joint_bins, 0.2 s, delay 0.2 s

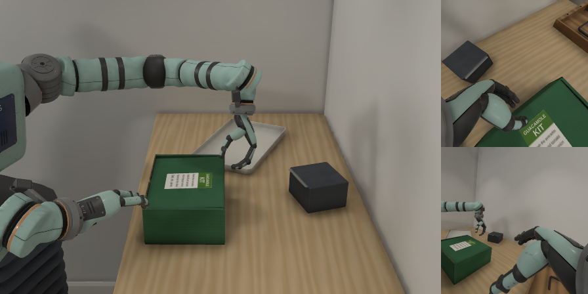R joints 49 52 -13 96 128 -73 25, 529 -152 1104, -18 72 -67, 77 53 36, 81, tips 13 -11 103, 18 89 104, 3 90 105. L joints 71 64 -49 70 132 -104 83, 565 293 1004, -45 -56 -69, -75 -19 64, 28, tips 12 -19 104, 18 -59 105, 4 -60 106. Torso joints 242. Base. Camera 1015 -854 1627, -34 83 -43, 92 38 0

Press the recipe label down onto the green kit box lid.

128 128 128 128 128 128 128 255 128 128 128 128 128 128 128 128 128 120 136 136 152 108 145 117 89 128 128 128 128 128 128 128 128 128 128 128 128 128
